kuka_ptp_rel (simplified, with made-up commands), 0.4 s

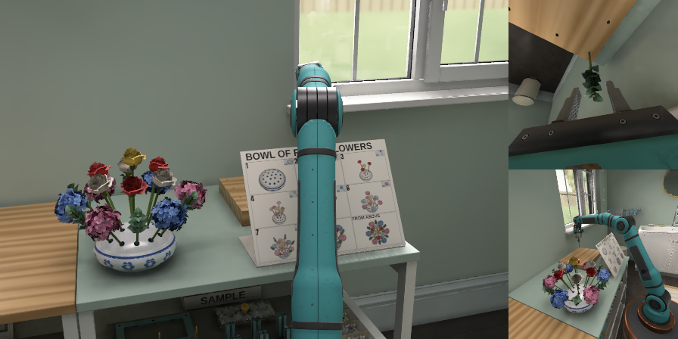R joints 4 25 68 -11 65 28, 1000 -103 958, 35 -19 -92, 49 87 0, 48. Base. Camera -901 122 1423, 95 0 -30, 0 -100 -1

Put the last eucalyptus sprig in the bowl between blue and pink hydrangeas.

PTP_REL {A1 0.03, A2 0.17, A3 0.07, A4 -0.01, A5 -0.25, A6 0.02}
